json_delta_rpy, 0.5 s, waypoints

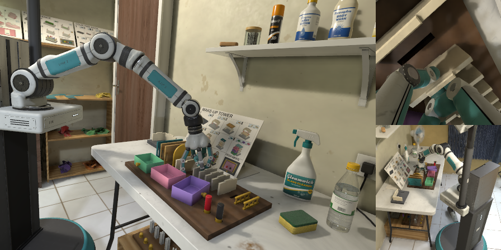R 798 -37 803, 28 -1 -96, 59 -78 18, 10, tips 0 -11 147, -20 7 93, 9 12 147, -8 11 147, -76 -25 146. Base. Camera 731 -902 1153, -1 98 -20, 99 3 10

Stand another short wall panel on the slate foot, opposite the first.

{"arm": {"position": {"x": 0.4, "y": -0.3, "z": 0.3}, "grip": 0.00, "thumb": {"thumb_x": 0.0, "thumb_y": 3.8, "thumb_z": -1.9}, "index": {"index_x": -0.1, "index_y": 0.0, "index_z": 0.6}, "middle": {"middle_x": -3.7, "middle_y": -4.5, "middle_z": -0.8}, "ring": {"ring_x": 3.6, "ring_y": -5.0, "ring_z": -1.4}, "little": {"little_x": -0.6, "little_y": -0.2, "little_z": 0.0}}, "base": {"forward": 0.0, "left": -0.1, "turn_left": 0.0}}
